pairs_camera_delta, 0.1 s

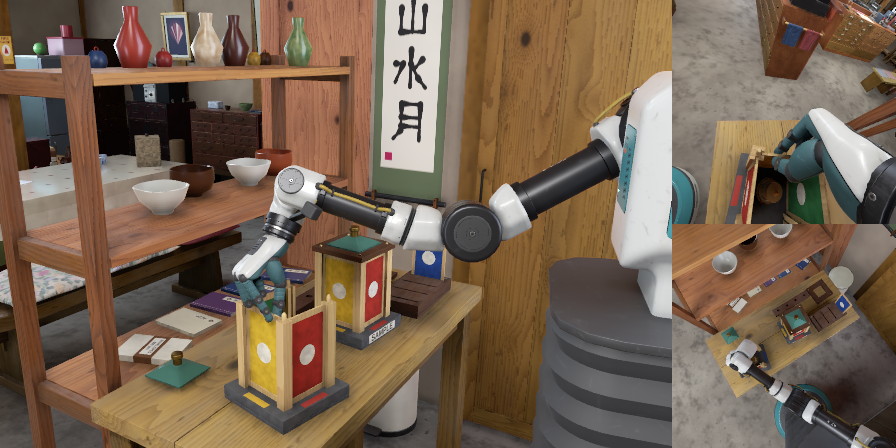R -121 159 1046, 19 98 12, -88 22 -42, 0, tips 16 30 124, 19 44 123, 6 45 63, -10 43 56, -22 42 51. Base. Camera 640, 1 -96 -27

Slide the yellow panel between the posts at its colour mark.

position x=+1 y=-3 z=+0 grip=+4 thumb thumb_x=+1 thumb_y=-4 thumb_z=+0 index index_x=+2 index_y=+4 index_z=+2 middle middle_x=+0 middle_y=-1 middle_z=+1 ring ring_x=+0 ring_y=-1 ring_z=+0 little little_x=+1 little_y=-1 little_z=+1
